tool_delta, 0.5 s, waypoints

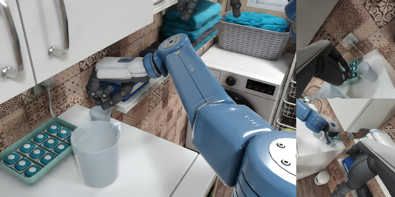R 195 265 879, 0 100 0, -99 0 -15, 136, tips 21 -15 175, 30 148 177, 6 149 178, -18 150 173, -40 147 146. L -127 473 694, -42 91 -1, 87 40 -29, 0, tips 22 -55 174, 24 -75 175, 9 -62 102, -14 -57 91, -30 -56 82. Camera 607, 1 55 83, 100 -1 0

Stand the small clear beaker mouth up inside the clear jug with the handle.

R500500500500500500500 L546456542506499507505t499508503i498489503m500500503r500500503l500500502
